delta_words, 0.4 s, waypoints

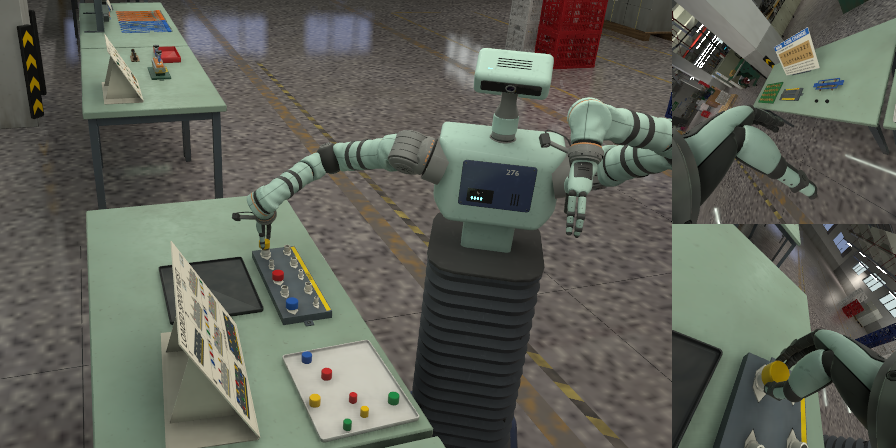R -175 985 1851, 0 100 0, 6 0 100, 28, tips 13 18 105, 18 58 106, 4 58 105. L 481 571 1211, 0 100 0, 20 0 98, 81, tips 13 10 103, 18 -89 104, 3 -90 105. Base. Camera 1056, 2 44 90, 100 -4 0

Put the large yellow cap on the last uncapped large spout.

R right 1 down 2 tipaway 0 close 15t500510499i499494499m500497499 L right 0 B500500500
